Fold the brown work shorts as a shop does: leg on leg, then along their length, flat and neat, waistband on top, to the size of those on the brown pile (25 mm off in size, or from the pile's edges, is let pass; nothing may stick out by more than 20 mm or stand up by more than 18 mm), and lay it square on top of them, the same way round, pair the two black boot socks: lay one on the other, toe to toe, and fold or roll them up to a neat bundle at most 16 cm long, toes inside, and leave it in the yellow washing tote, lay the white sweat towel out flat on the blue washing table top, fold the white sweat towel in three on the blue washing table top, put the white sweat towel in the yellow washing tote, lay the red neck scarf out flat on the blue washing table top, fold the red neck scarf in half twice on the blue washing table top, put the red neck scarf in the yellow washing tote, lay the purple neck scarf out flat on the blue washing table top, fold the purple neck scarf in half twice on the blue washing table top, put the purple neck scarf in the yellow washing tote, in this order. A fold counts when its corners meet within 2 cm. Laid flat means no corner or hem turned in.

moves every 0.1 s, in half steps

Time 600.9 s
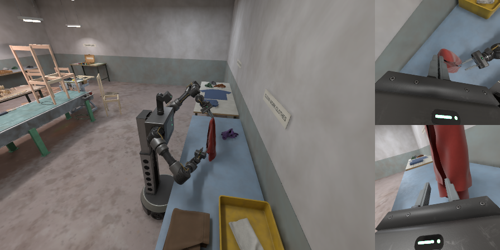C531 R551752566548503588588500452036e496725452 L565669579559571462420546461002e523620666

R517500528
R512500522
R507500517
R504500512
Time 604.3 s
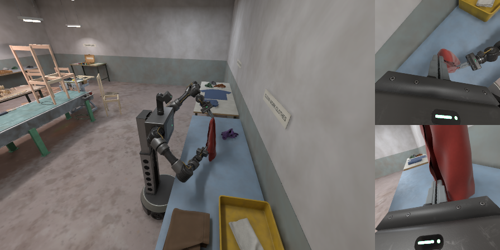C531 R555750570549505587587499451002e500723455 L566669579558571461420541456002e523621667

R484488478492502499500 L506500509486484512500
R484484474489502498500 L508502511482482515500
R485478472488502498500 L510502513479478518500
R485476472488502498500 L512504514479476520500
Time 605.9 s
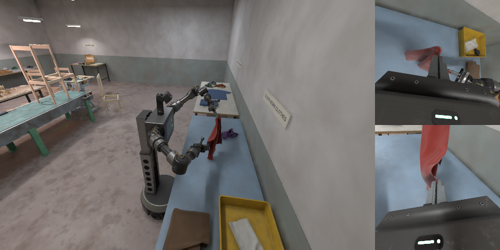C531 R556725543558542570582467453002e493681436 L579674589546573450466462414002e529637681

R540452459473506498500 L528510510479476520500
R542454461473504496500 L528512510477476520500
R544456461473504496500e505426519 L530514511477476518500
R543458467473506496500 L530512511477476518500
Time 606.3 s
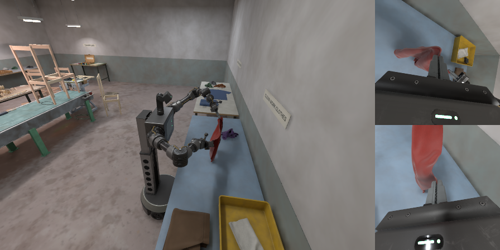C531 R565716534561553559579457457002e493666439 L585677591545571446487446417002e531642683

R542458469473506496500 L530512509477476520500
R538462474473504496500 L530510507477476520500
R536464474475504498500 L527510506477476520500
R537466476477504498500 L527512506477476520500
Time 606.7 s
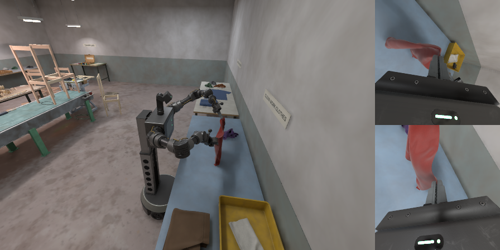C531 R573708528564561547577448464002e495654444 L592679593544569442510432427002e533648685

R539466476477506496500 L530514507477476520500
R539468478477506496500 L531512505479476520500
R541468479475504498500 L531512505477476520500
R541468477475504498500e513456541 L531512505477476520500
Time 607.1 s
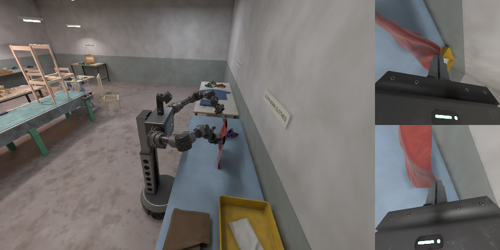C531 R581701523567567534575440470002e498645451 L598682594545566439532425442002e534653685

R541470477477504496500e513460541 L531514505477476518500
R541470479477504496500e513464541 L531512505479476518500
R541472479477504498500e515468542 L531514505479476520500
R542472481477504498500e515470544 L531512503477476520500
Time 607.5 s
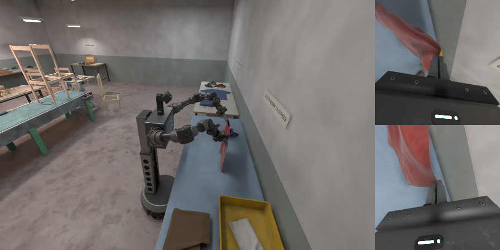C531 R590695519569570521573435479002e501638459 L605685595546562437551423462002e536658685

R542474481479504495500 L531514501479478520500
R538478484481504495500 L529512502480480517500
R534482484483504497500 L524510500482482513500
R526484488486504498500 L518508501485484510500
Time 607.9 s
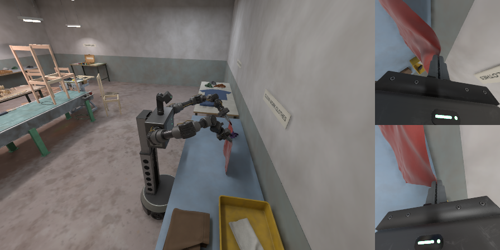C531 R598690515571570509571431487002e504634467 L611687595548559435565427482002e538663685

R519488493489504498500 L514508502491488507500
R514492496492502499500 L508504501493492507500
R509496494 L504502499
R504498497498500498500 L502500500
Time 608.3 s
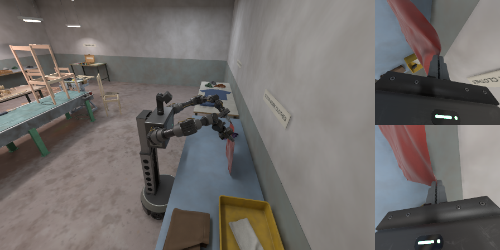C531 R601689514571570504570430490002e505633471 L613689596549558435570429490002e538665684

hold
hold
hold
hold
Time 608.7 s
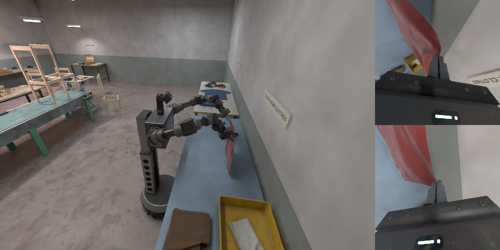C531 R601689514571570504570429490002e505633471 L613689595549558435570429489002e539665684

hold
hold
hold
hold
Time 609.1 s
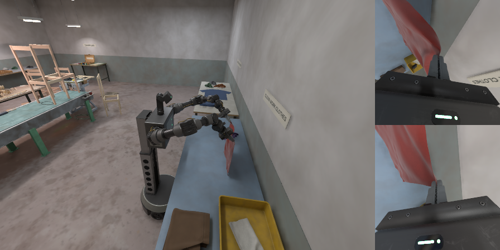C531 R601689514571570504570429490002e505633471 L613689595549558435570429489002e539665684

hold
hold
hold
hold
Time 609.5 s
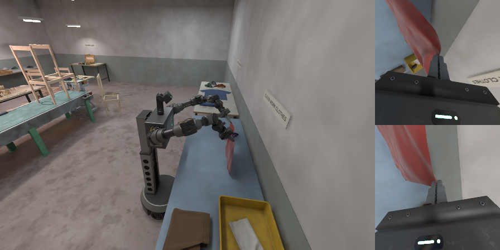C531 R601689514571570504570429490002e505633471 L613689595549558435570429489002e539665684

hold
hold
hold
hold
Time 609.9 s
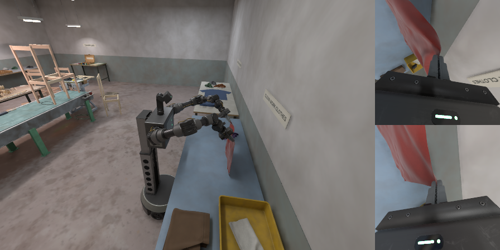C531 R601689514571570504570429490002e505633471 L613689595549558435570429489002e539665684

hold
hold
hold
hold
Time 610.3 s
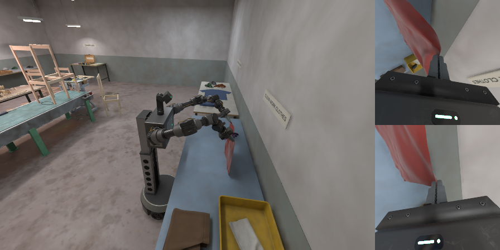C531 R601689514571570504570429490002e505633471 L613689595549558435570429489002e539665684

hold
hold
hold
hold
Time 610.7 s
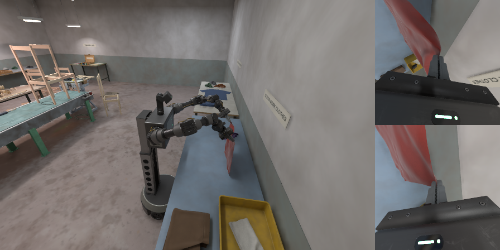C531 R601689514571570504570429490002e505633471 L613689595549558435570429489002e539665684

hold
hold
hold
hold
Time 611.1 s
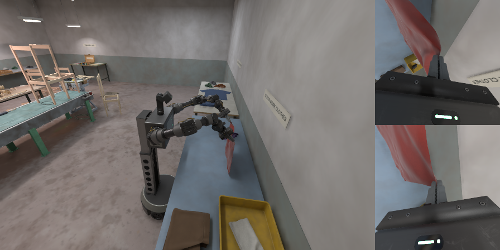C531 R601689514571570504570429490002e505633471 L613689595549558435570429489002e539665684

hold
R502498500 L504498499
R508496499 L510496498498500500500
R515494496 L518494497
R523494494498502498500 L526492498498502498500
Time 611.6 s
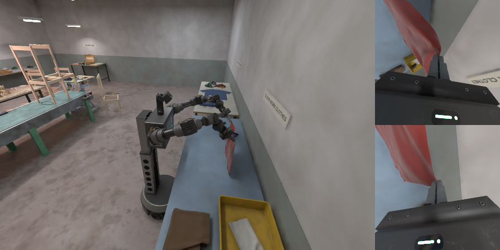C531 R603688513571570504570429490002e506633472 L615688595549558435570429490002e539665683

R533492493498504498500 L536492498
R537492492498504498500 L544492499498504498500
R535496492498504498500 L542496499496506499500
R523506492496506499500 L530506499494506499500
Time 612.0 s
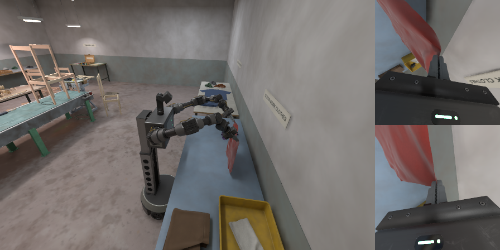C531 R610687512572569501569428489002e509634476 L623686595547556432569428489002e542664677

R493522497e500500502 L496524503
R464534504500502502500 L467536507498502502500e488520536
R448540504 L449542510501500504500e483524545
R444544505500500502500 L445542509e483524543
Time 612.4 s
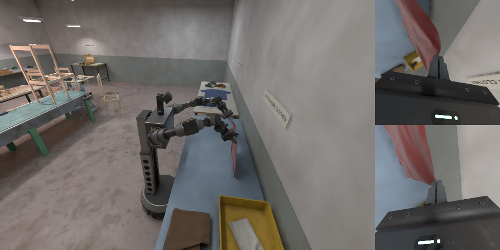C531 R605693512572570499569429488002e509635474 L619693596546555430569429489002e540668683

R448546504501500504500 L449544508501500504500e484530539
R452548506501500506500 L451548508e484530537
R452548506503498506500 L453548508501502504500
R450546506503496504500 L451546508501500506500
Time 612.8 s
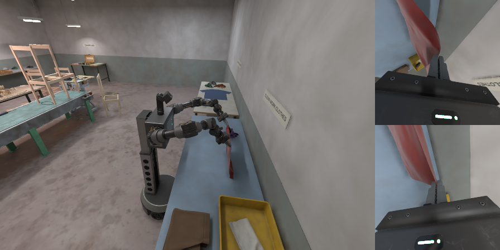C531 R595703513570572500571431488002e507636469 L609703597544557431571430489002e536674691

R448546506503496504500 L449546508501500506500
R450544506505498503500 L450544506
R450548506505498505500 L451548508501502504500
R451546508503496506500 L453546508501500506500
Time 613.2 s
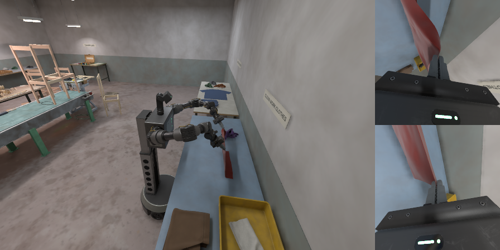C531 R584712514568573503573433487002e506640464 L598712599543558431573433488002e533680697

R451546508503496504500e496512485 L450546506501500506500
R451546508505498503500 L450546506501500504500
R450548506505498505500 L448546506501502504500
R452546506 L451546508501500504500
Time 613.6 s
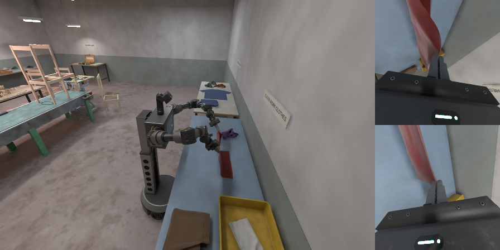C531 R574722516566575507575435487002e506644461 L588722601541560431575435488002e529685702

R450548506503496504500 L452548506501500504500
R451548508505496505500 L452548506501500506500e483514519
R453546508505496505500 L450548506
R452548506505498505500 L451546508501500506500
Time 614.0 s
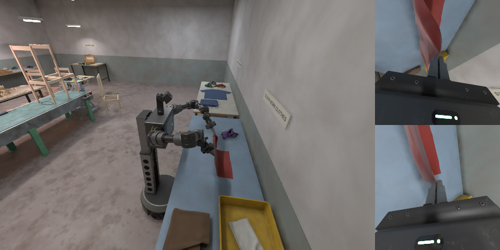C531 R564732518563577510577438487002e506649458 L578732602539562432577438488002e525689706

R450548506503498506500e508522497 L451548508501502506500
R451548508503498506500e508520499 L453548508501502506500
R451548508503498506500 L451550508501500506500
R452548506503498506500 L452546506499500506500
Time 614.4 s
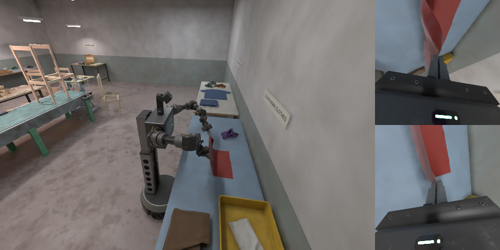C531 R554742519560579513580441487002e508654457 L568742604536564432580441487002e521693709

R450548506503498506500 L450548506501500506500
R452548506503498506500 L450548506501500506500
R453548508503498506500 L452548506501500506500
R453548508503498508500 L453548508501500506500
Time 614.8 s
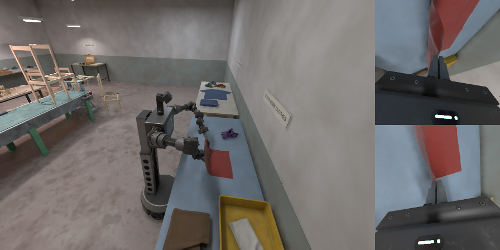C531 R544752520557581515582444487002e510662456 L558752605533566432582444487002e518699712

R453548508505498505500 L453548508501500506500
R450548506505498505500 L451548508501500508500
R450548506503498506500 L450548506
R452546506503498506500 L452546506501500506500
